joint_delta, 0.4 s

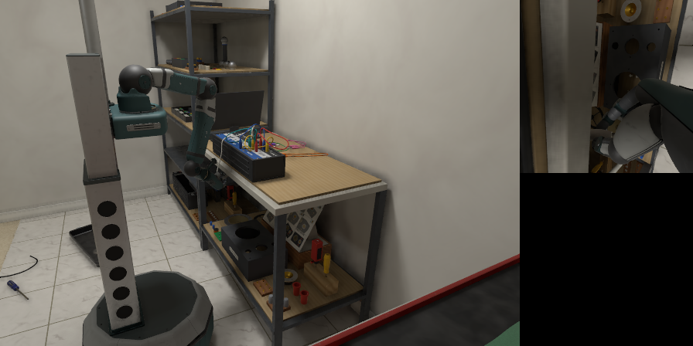R joints -27 93 110 -77 148, 452 204 711, 70 71 -6, 27 -34 -90, 0, tips 13 36 123, 18 58 124, 6 44 70. Torso joints 736. Base. Camera -73 -1338 1339, 40 85 -35, 91 -42 0

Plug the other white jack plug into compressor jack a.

R500503506491497499t506520492i502481492m500500495 B500500500
